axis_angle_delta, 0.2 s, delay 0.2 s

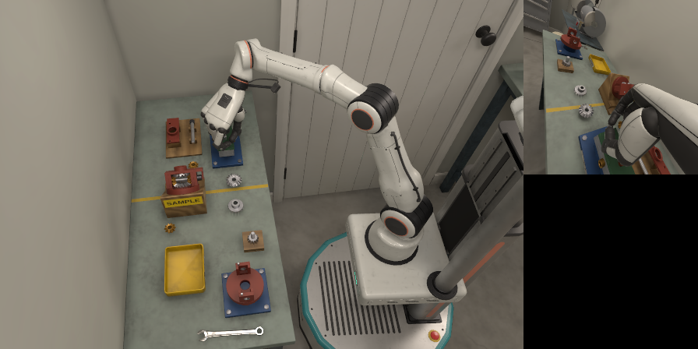R 579 -269 95, 3 5 -100, 63 77 6, 0, tips 24 51 155, 26 77 155, 10 64 89, -15 61 79, -31 59 72. Base. Camera 503 617 1147, -2 -59 -81, -100 4 0

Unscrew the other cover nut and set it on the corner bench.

position: -1.8 1.5 0.1; rotation: -0.01 -0.02 -1.00 25.7; thumb: 0.2 0.8 -0.4; index: 0.1 -0.4 -0.1; middle: 0.0 0.0 0.0; ring: 0.0 0.1 0.0; little: 0.1 -0.1 0.0
base: 0.0 0.0 0.0
